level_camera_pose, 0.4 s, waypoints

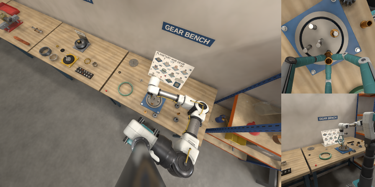R 104 1017 371, 0 100 -1, -100 0 -5, 15, tips 0 -13 199, 13 8 199, -11 7 199. Base. Camera 1123, 0 93 36, 100 0 0
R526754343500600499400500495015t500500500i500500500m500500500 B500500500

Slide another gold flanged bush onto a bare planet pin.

R526757343500600499400500495001t500508497i490494496m510494496
